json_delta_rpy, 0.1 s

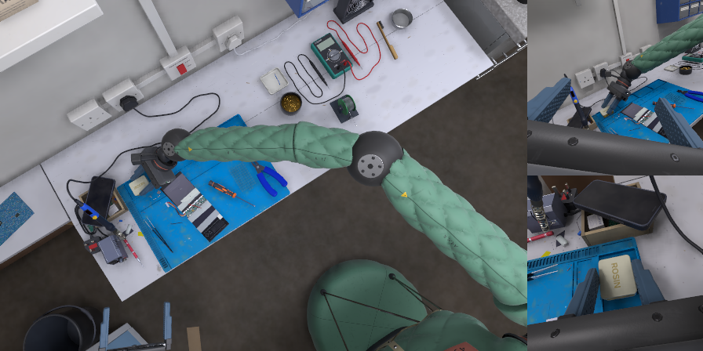R 914 417 779, 0 81 -59, 100 0 0, 43. L 603 493 1032, 86 -50 -7, -48 -76 -43, 110. Camera 603 171 1804, 13 -8 -99, -54 -84 -1

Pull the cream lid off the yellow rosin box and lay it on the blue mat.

{"right": {"grip": 0.37}}
